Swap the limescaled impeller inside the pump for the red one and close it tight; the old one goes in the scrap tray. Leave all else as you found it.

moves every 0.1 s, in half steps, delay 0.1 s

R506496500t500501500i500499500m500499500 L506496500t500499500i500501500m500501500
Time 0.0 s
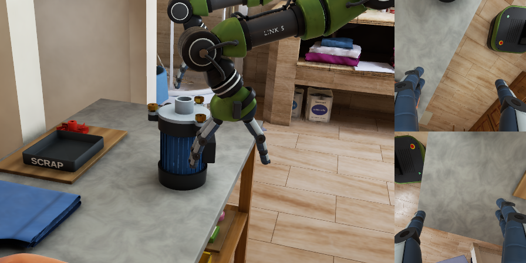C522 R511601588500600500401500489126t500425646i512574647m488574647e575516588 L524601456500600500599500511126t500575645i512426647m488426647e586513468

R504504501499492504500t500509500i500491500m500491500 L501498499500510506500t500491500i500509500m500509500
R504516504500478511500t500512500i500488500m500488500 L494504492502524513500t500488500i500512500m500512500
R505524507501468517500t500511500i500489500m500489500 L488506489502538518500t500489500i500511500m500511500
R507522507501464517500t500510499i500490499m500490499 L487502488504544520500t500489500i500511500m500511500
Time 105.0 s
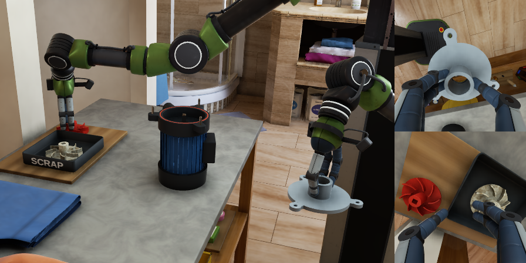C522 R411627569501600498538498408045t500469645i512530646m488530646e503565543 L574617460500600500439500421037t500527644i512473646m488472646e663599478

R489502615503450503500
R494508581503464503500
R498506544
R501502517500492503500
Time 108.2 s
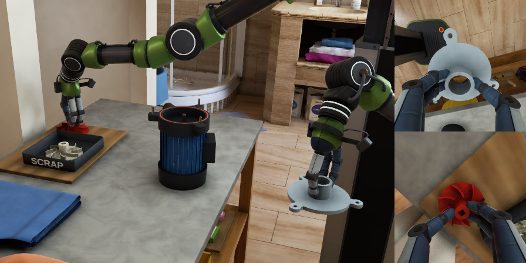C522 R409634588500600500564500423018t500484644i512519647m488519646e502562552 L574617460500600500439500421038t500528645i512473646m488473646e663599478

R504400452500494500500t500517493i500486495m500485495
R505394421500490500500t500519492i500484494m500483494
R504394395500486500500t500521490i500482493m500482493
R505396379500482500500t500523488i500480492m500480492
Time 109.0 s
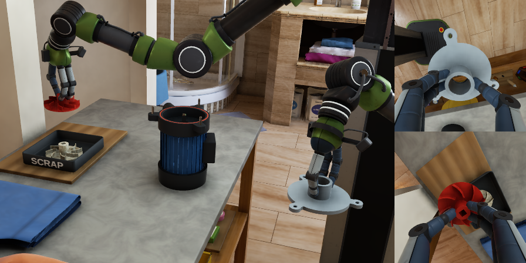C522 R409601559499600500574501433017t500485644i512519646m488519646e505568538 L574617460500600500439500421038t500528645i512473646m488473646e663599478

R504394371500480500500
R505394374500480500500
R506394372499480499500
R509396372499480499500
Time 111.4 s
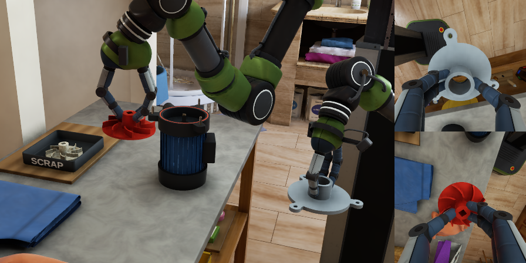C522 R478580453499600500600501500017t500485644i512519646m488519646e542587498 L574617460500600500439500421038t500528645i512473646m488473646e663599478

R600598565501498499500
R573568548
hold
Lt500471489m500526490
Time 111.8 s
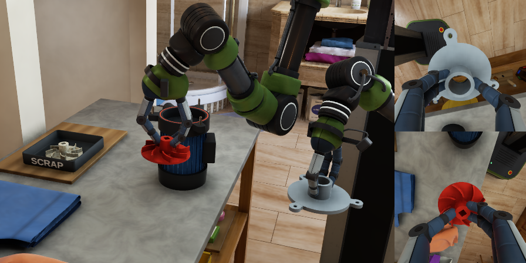C522 R493595463500600500600500501017t500485644i512519646m488519646e557595512 L574617460500600500439500421038t500528645i512473646m488473646e663599478

hold
R503500500
hold
R516510509
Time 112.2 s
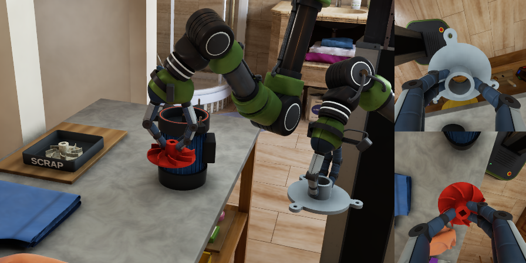C522 R494596463500600500600500501017t500485644i512519646m488519646e557595512 L574617460500600500439500421038t500528645i512473646m488473646e663599478

R538534524
R545542531
R535532524
hold
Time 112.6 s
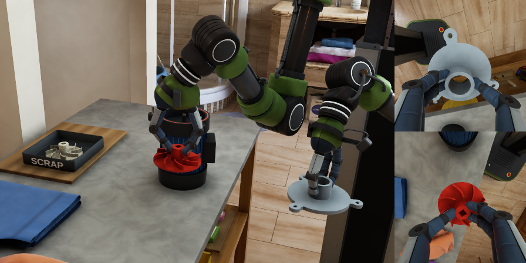C522 R499601466500600500600500501017t500485644i512519646m488519646e563598518 L574617460500600500439500421038t500528645i512473646m488473646e663599478

hold
R503498500
hold
hold
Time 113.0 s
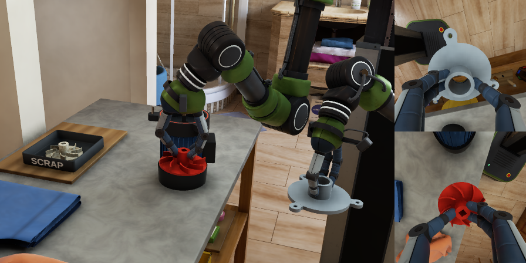C522 R500602467500600500600500501017t500485644i512519646m488519646e564598519 L574617460500600500439500421038t500528645i512473646m488473646e663599478

R503492503 L503492503
R503482503e500484500 L501482501e500484500
R501468501e500470500 L503468500e500470500
R503454500e501454501 L503454500e500454500
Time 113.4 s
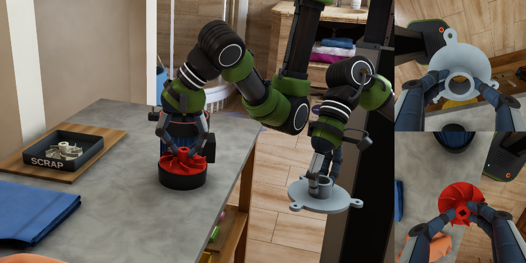C522 R500601467500600500600500501017t500485644i512519646m488519646e563596518 L574616460500600500439500421038t500528645i512473646m488473646e662597478

R503444500e499448499 L503444500e499448499
R504434501t500521490m500479491e496444496 L501432501e494444500
R501432501e494444495 L501432501e494444500
R501436501e497444497 L501436501e496444499
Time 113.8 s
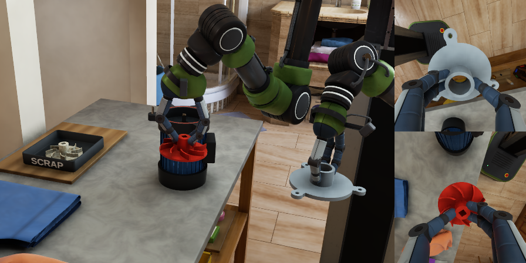C522 R500591467500600500600500501017t500485644i512519646m488519646e563587518 L574606460500600500439500421038t500528645i512473646m488473646e662588478

R501442501e499444499 L501442501e500444500
R501444501e500444500 L501444501e500444500
R504444501e500444500 L504444501e500444500
R504442501e500446500 L504442501e500446500
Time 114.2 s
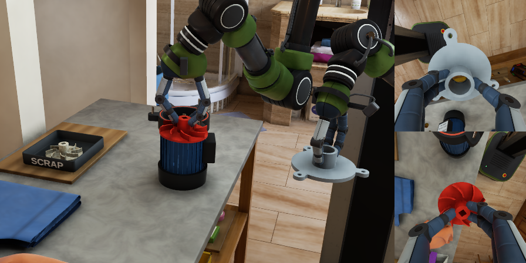C522 R500582467500600500600500501017t500485644i512519646m488519646e563577518 L574597460500600500439500421038t500528645i512473646m488473646e662579478

R504444501e500446500 L504444501e500446500
R501444501e500446500 L501444501e499446499
R501444501e500446500 L501446501e500446500
R501444501e500446500 L501444501e500446500
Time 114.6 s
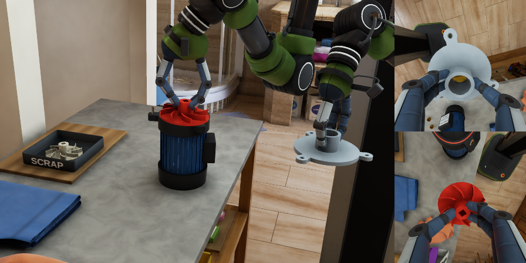C522 R500573467500600500600500501017t500485644i512519646m488519646e563568518 L574588460500600500439500421038t500528645i512473646m488473646e662570478

R503442500e499446499 L501442501e499446499
R504442501e499446499 L503442500e499446499
R504444501e500446500 L503444500e500446500
R503446503e501446501 L504446501e500446500
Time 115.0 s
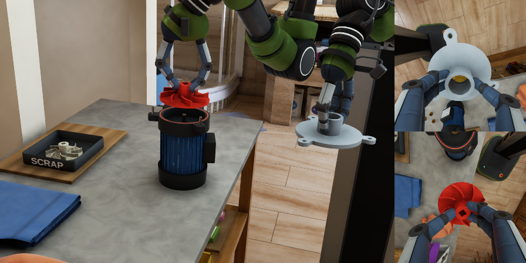C522 R500563467500600500600500501017t500485644i512519646m488519646e563559518 L574578460500600500439500421038t500528645i512473646m488473646e662561478

R501446501e500446500 L503446503e500446500
R501450501e501446501 L503450503e503446500
R503458500e506448505 L501458501e506448500
R504470501e506462505 L503470500e506462500
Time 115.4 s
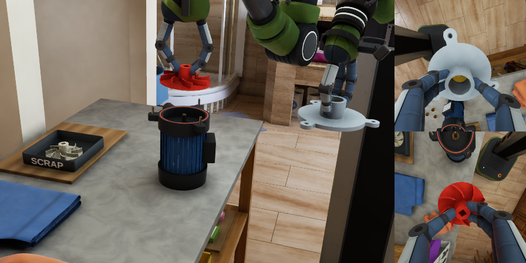C522 R500555467500600500600500501017t500485644i512519646m488519646e563550518 L574570460500600500439500421038t500528645i512473646m488473646e662551478

hold
hold
hold
hold
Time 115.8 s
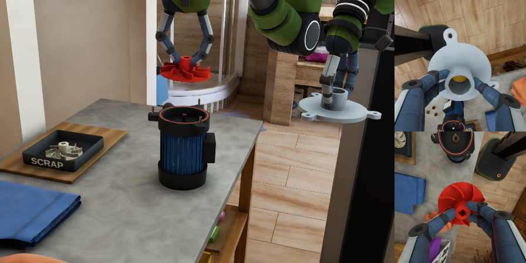C522 R500553467500600500600500501017t500485644i512519646m488519646e564548519 L574568460500600500439500421038t500528645i512473646m488473646e663549478

hold
hold
B500500499
B502501491
B506503477
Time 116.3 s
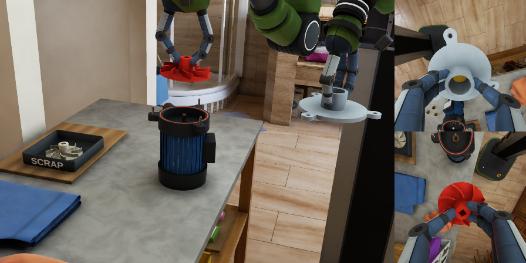C522 R500552467500600500600500501017t500485644i512519646m488519646e564548519 L574567460500600500438500421038t500528645i512473646m488473646e662549478

Rt500521491m500478490 B510505461
B512507448
B515508438
B517508430
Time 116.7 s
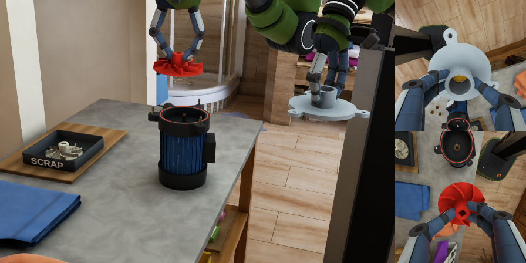C522 R494552479500600500599500489017t500484645i512519646m488518646e564548523 L567567463500600500429500429038t500528645i512473646m488473646e656549469

B519509425
B518509424
B518509425
B517508430
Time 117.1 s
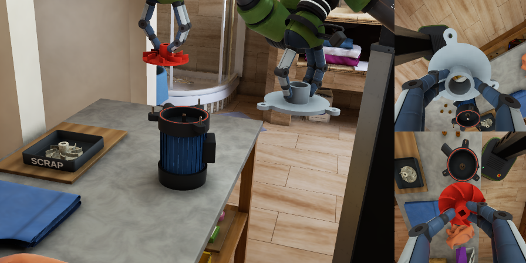C522 R487552501500600500595500468017t500484645i512519646m488518646e565548530 L555567470500600500416500446038t500528645i512473646m488473646e643549457

B515507438
B512506449
B509505462
B506503477
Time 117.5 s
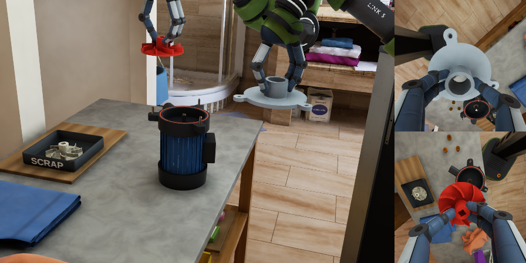C522 R485552519500600500588500453017t500484645i512519646m488518646e566548534 L546567478500600500408500461038t500528645i512473646m488473646e632549450

hold
hold
hold
hold
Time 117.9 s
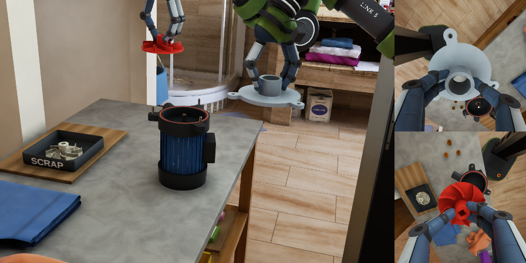C522 R485552522500600500587500450017t500484645i512519646m488518646e566548535 L545567479500600500407500463038t500528645i512473646m488473646e631549450

hold
R518530495499500499500
R535564491
R555602488497498497500
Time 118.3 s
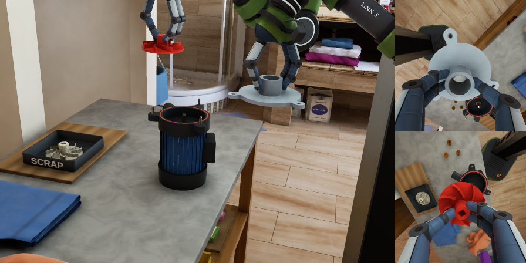C522 R486555522501600500587499450017t500484645i512519646m488518645e570548536 L545567479500600500407500463038t500528645i512473646m488473646e631549450

R565620486496498496500
R563620487496498496500
R556606489494498497500
R536568493
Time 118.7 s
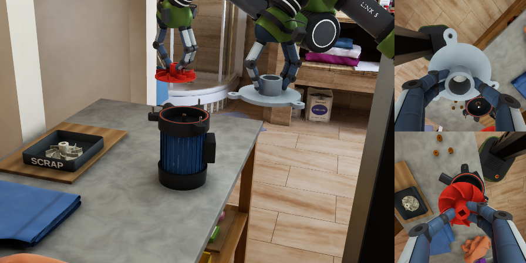C522 R495574520503600498587496451017t500484645i512519646m488518645e586549541 L545567479500600500407500463038t500528645i512473646m488473646e631549450

R520534496
hold
hold
hold
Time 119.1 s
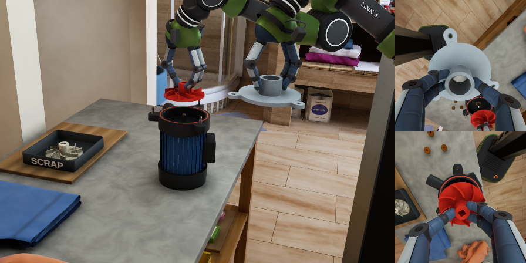C522 R498581519503600497588496452017t500484645i512518646m488518645e589549543 L545567479500600500407500463038t500528645i512473646m488473646e631549450

hold
hold
hold
R504498501
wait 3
R503524500501500501500
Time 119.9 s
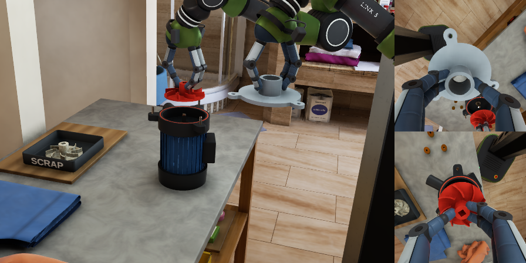C522 R499581519503600496588496452017t500484645i512518646m488518645e590549543 L545567479500600500407500463038t500528645i512473646m488473646e631549450

R504548498503500503500
R504562498504500504500
R504558498
R504546498502500504500
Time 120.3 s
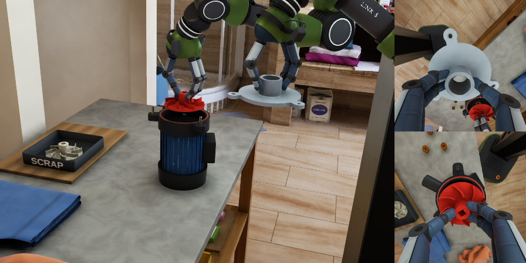C522 R499589519502600498588498452017t500484645i512518646m488518645e592549544 L545567479500600500407500463038t500528645i512473646m488473646e631549450

R503536500
R503530500
R503526500
R503526500
